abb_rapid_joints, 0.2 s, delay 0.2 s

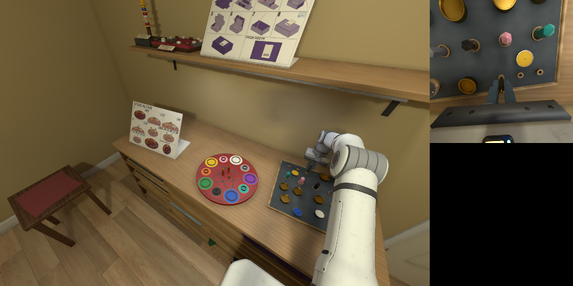R joints -4 62 57 0 60 4, 773 54 57, 1 0 -100, -1 100 0, 11. Torso joints 483. Base. Camera -5 197 743, 63 42 -65, 55 -83 0
MoveAbsJ [-4.3,62.0,57.0,0.0,60.4,4.0], vmax, fine, tool0;
g_MoveTo 10.9;
Set_torso [482.8];
Set_base [0.0,0.0,0.0];

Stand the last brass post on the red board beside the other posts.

MoveAbsJ [-7.3,54.5,64.5,0.1,60.4,5.5], vmax, fine, tool0;
g_MoveTo 0.0;
Set_base [-0.1,0.0,0.0];
